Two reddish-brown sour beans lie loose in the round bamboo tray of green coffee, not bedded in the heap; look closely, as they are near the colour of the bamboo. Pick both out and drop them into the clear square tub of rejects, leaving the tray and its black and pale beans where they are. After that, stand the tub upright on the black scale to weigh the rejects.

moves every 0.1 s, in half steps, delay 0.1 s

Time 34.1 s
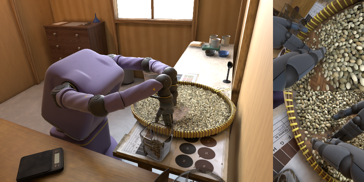C529 R519649434491570429532569564042t563574574i526632582m507632582e448616431 L532656473527595514526478594023t563425573i526387600m507387600e505621557

hold
Ri500500499
hold
hold
hold
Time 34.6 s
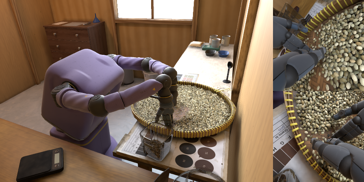C529 R519649434491570429532569564042t563574574i526632581m507632581e448616431 L532656473527595514526478594023t563425573i526387600m507387600e505621557

Ri500500501
R496496502498500498500 L498498504500500498500
R494496501499500494500 L496498504499500494500
R492498501497500492500 L493496505499500494500
R490498501497500492500 L493496505499500494500
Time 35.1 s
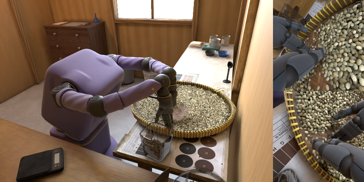C529 R518648434493570429534569564042t563574574i526632581m507632581e447616430 L531656473530594514525479594023t563425573i526387600m507387600e505621558

R492498501499500494500 L496498504499500494500
R494498503499500494500 L496498504
R494498503498500496500 L493498505500500498500
R492496503498500496500 L491498505
R491496505498500496500 L493498505498500498500
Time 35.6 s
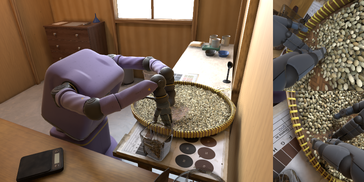C529 R517649434497569427538568562042t563574574i526632581m507632581e444617427 L531656474533593513524478595023t563425573i526387600m507387600e507621560

R491498505498500496500 L494498503498500496500i501500500
R491498505498500496500 L494498503
R492498503498500496500 L494498503500502498500
R496498504498500496500 L496498504
L496498504
